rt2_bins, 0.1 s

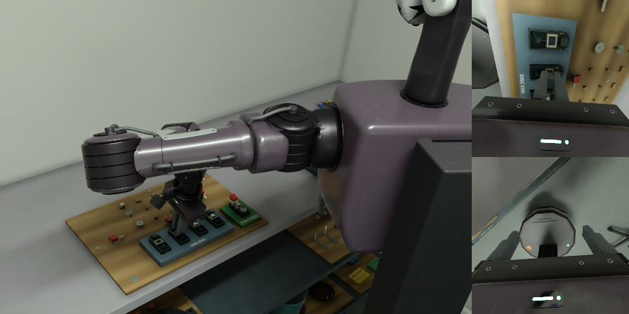R 370 -58 41, 0 0 -100, 0 -100 0, 110. L 297 396 56, 18 11 -98, 83 51 21, 9. Base. Camera -682 472 888, 83 -17 -53, -15 -99 8

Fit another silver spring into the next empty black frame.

0 128 128 128 128 128 128 0 128 128 127 128 128 128 236 128 128 128
